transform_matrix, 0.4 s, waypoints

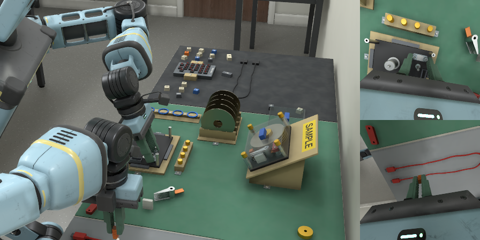R 402 -292 71, 0 0 -100, 98 -20 0, 9. L 462 24 32, 34 -7 -94, -24 -97 -1, 37. Base. Camera 525 -1041 765, 1 86 -51, 100 -1 0
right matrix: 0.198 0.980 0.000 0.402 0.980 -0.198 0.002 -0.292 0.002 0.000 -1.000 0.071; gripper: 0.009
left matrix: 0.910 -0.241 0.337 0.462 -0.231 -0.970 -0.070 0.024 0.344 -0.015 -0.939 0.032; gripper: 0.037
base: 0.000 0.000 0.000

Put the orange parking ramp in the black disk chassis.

right gripper: 0.000
left matrix: 0.910 -0.241 0.337 0.462 -0.231 -0.970 -0.070 0.024 0.344 -0.014 -0.939 0.032; gripper: 0.048
